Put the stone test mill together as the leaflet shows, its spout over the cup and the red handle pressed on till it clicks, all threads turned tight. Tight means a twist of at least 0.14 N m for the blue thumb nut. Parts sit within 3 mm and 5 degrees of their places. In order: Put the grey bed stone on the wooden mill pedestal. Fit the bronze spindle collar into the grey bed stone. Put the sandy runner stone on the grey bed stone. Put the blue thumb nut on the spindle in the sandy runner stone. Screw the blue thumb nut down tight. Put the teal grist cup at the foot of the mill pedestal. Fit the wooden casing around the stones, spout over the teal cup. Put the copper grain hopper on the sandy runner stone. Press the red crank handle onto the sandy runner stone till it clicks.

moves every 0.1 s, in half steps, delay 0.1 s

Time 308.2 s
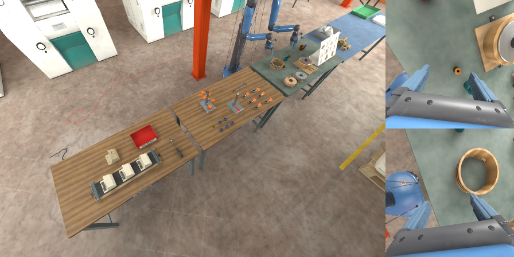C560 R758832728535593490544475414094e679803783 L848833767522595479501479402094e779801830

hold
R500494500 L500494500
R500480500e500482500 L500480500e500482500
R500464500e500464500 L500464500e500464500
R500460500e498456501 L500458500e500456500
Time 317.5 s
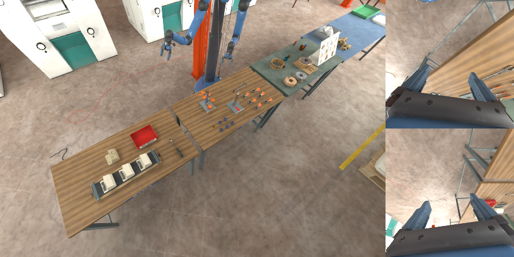C560 R428776625470589466574499433094e492770695 L604826657487593466593500464094e642793751

B528451500
B529449500
B531447500
B532445500
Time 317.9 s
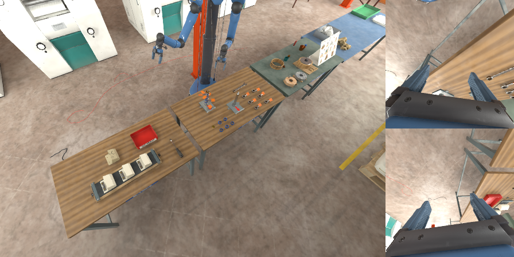C560 R407776611470589466574500433094e471770682 L583826643487593466593500464094e621793737

B533443500
B534442500
B535441500
B535439500
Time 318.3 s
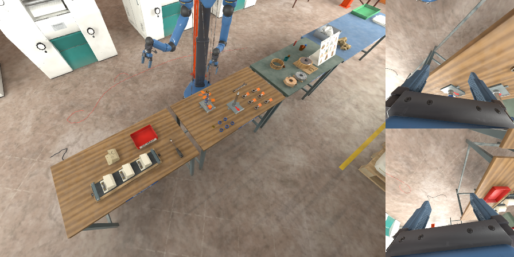C560 R382776595470589466574499433094e447770665 L558826627487593466593500464094e597793721

B535438500
B536437500
B537437500
B537436501
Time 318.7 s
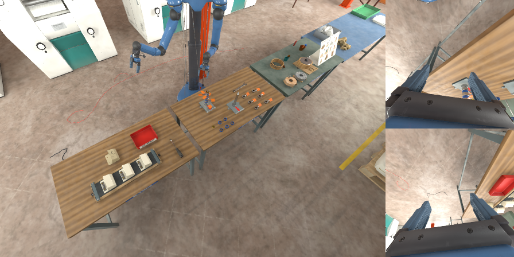C560 R355776577470589466574499433094e420770648 L532826609487593466593500464094e570793703

B537436501
B538436500
B538436500
B537436500
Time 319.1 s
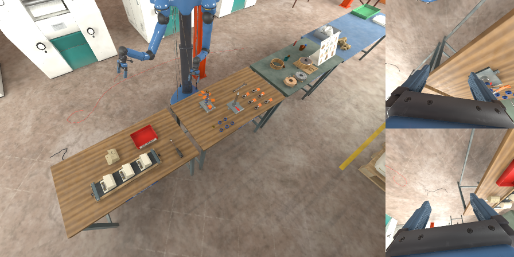C560 R328776558470589466574499433094e393770629 L504826590487593466593500464094e543793685

B537436500
B536437500
B536438500
B535439500
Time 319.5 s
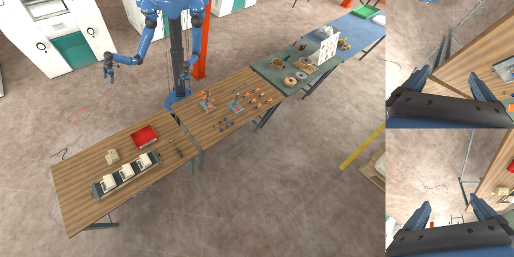C560 R301777540470589466574499433094e366770610 L477826572487593466593500464094e516793666

B535440500
B534441500
B534442500
B532444500
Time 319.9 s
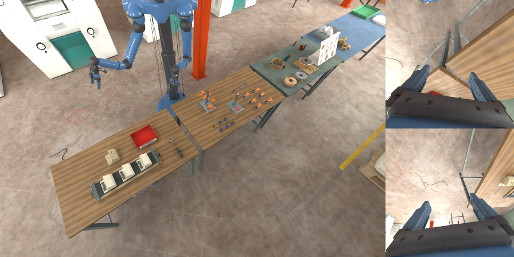C560 R275776523470589466574499433094e340770593 L452826555487593466593500464094e490793649

B531446500
B530448500
B529450500
B528452500
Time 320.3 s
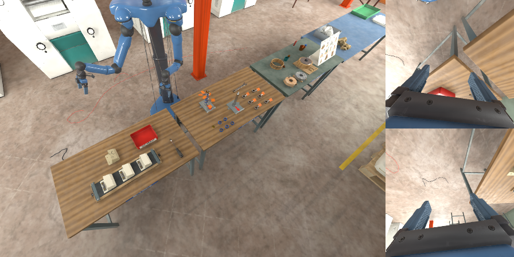C560 R252777507470589466574499433094e317770578 L429826539487593466593500464094e467793633

B526455500
B525458500
B523460500
B522462500
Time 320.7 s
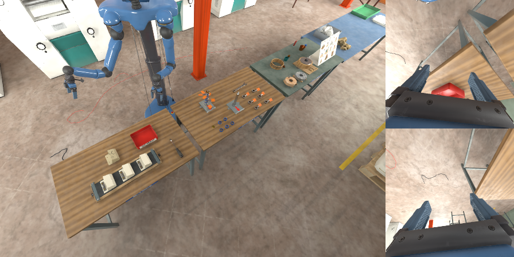C560 R233777494470589466574499433094e298770564 L410826526487593466593500464094e447793620

B520465500
B518469500
B516472500
B515475500
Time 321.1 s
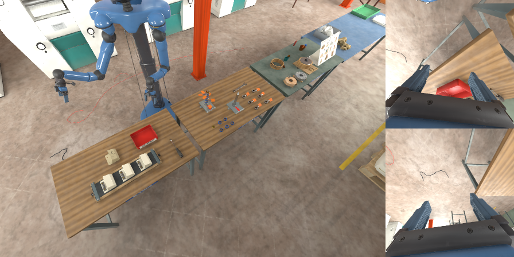C560 R219777485470589466574499433094e282770554 L395826517487593466593500464094e432793610

B513478500
B511481500
B509484500
B507487500
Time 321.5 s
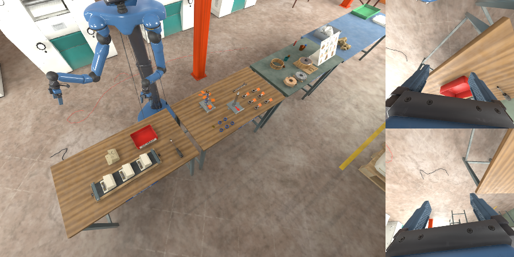C560 R210777478470589466574499433094e273770548 L386826511487593466593500464094e423793603

B505491500
B503495500
hold
B501498500
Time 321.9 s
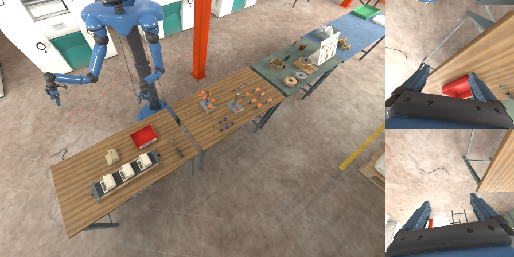C560 R207777476470589466574499433094e269770545 L383826509487593466593499464094e419793601

B503495500
B505492500
B507488500
B509484500
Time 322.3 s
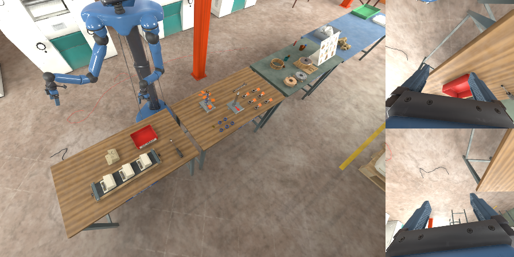C560 R206776475470589466574500433094e267770544 L382826508487593465593500464094e417793600

B512481500
B513478500
B515475500
B516472500
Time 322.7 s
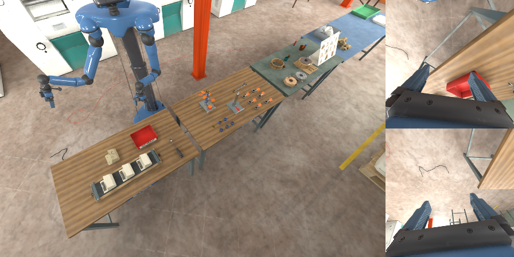C560 R195776468470589466574500433094e256770537 L371826500487593466593500464094e406793592

B518469500
B520466500
B522463500
B523460500
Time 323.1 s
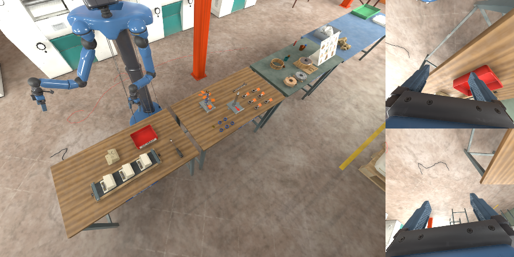C560 R183776460470589466574499433094e246770530 L359826492487593466593500464094e396793585

B524458500
B526455500
B528453500
B529450500
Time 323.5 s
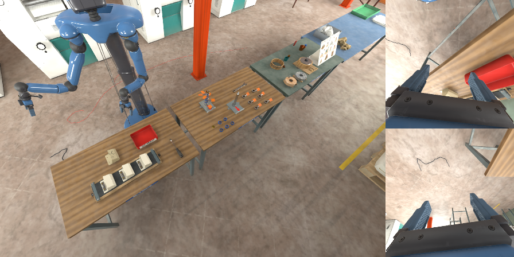C560 R164776447470589466574500433094e228770517 L340826480487593466593500464094e378793573

B530448499
B531446499
B532445500
B534443500
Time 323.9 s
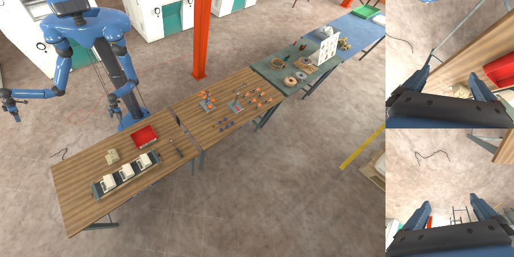C560 R141776432470589466574499433094e206770503 L318826464487593466593500464094e356793558

B535441500
B535440500
B535439500
B536438500
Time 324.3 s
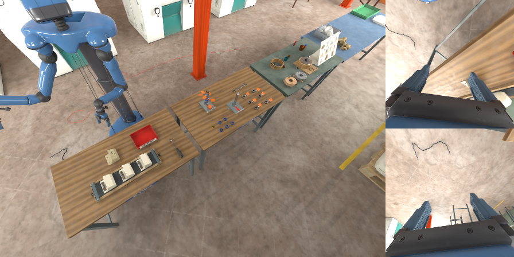C560 R116776415470589466574500433094e181770486 L292826447487593466593500464094e331793541

B537437500
B537437499
B537436499
B537436500
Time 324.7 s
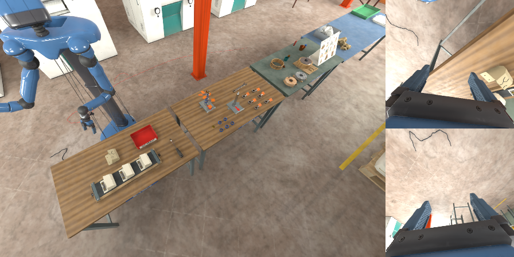C560 R089776397470589466574499433094e154770468 L265826429487593466593500464094e304793523

B537436500
B538436500
B538436500
B537436500
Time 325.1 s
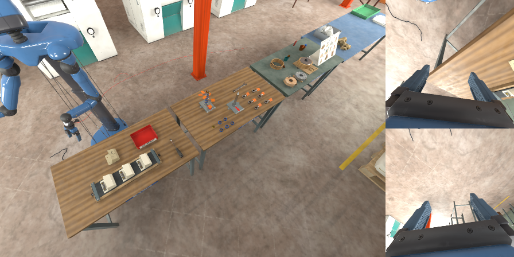C560 R062776379470589466574499433094e127770449 L238826410487593466593500464094e277793505

B536437499
B536438500
B535440500
B535441500
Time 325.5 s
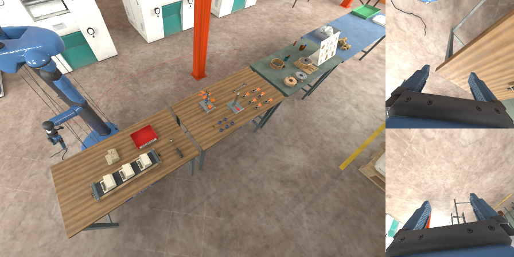C560 R034777361470589466574499433094e100770431 L211826392487593466593500464094e250793486

B534442499
B533443500
B532445500
B531447500
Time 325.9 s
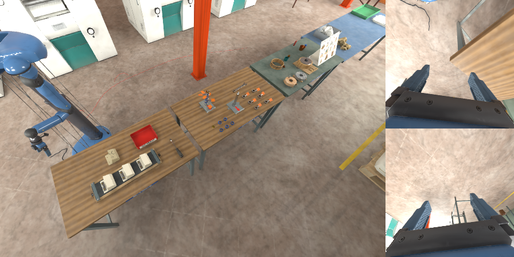C560 R010776344470589466574499433094e075770415 L186826376487593466593500463094e225793469

B530449499
B529451500
B527453500
B525456500
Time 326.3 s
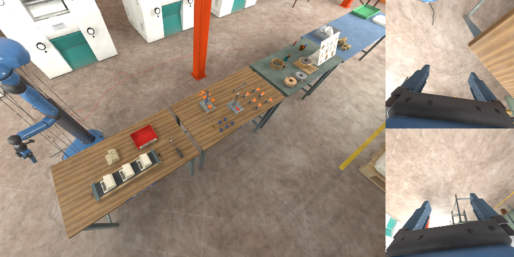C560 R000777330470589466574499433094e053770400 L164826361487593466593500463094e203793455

B524459500
B523461500
B521463500
B519466500
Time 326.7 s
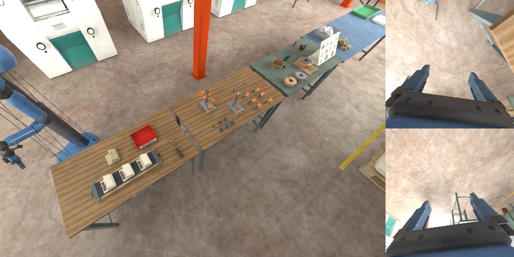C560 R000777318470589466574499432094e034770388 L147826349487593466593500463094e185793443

B518470500
B516473499
B514476499
B512479500
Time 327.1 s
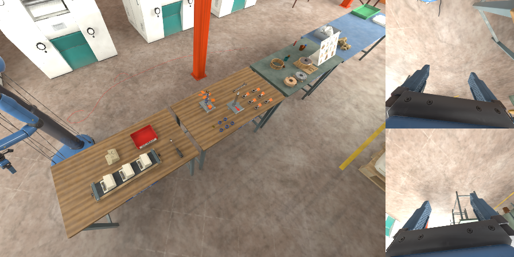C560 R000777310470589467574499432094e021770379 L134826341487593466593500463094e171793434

B511483501
B508486500
B506489500
B504492500
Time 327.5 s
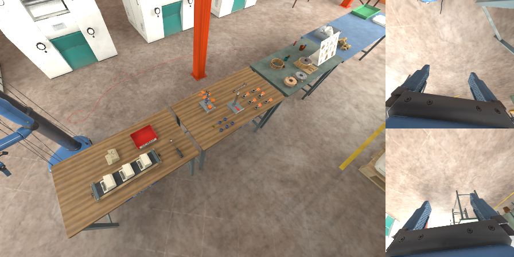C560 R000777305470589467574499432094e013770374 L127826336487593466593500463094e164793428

B503496500
hold
B502498502
B503494505
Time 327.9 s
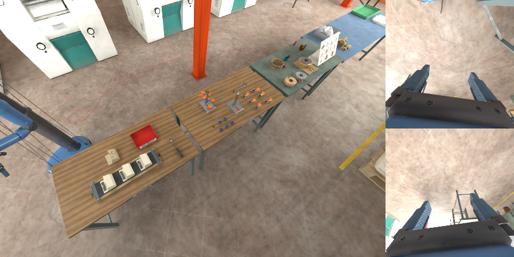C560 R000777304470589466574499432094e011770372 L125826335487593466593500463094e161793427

B506490508
B508486511
B510483513
B511480516
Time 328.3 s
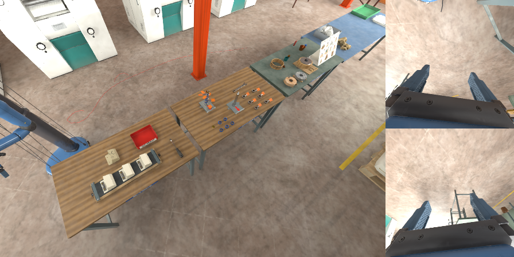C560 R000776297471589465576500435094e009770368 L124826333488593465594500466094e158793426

B513478519
B516475521
B518472523
B519468526
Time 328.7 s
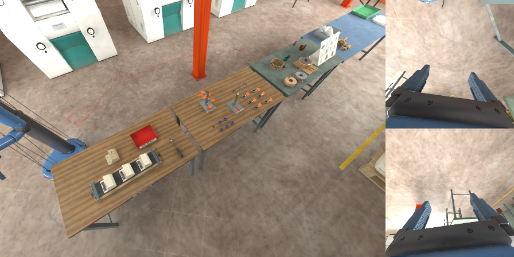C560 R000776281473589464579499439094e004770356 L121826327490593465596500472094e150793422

B520466529
B523463531
B525460533
B526458535
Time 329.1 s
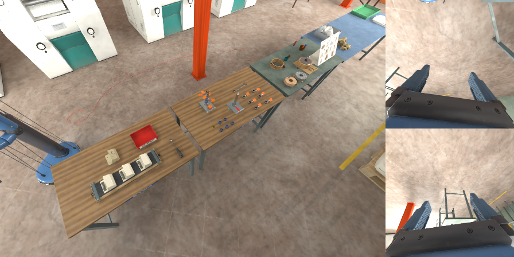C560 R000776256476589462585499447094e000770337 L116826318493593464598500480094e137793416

B527456537
B529454539
B531451541
B533449543
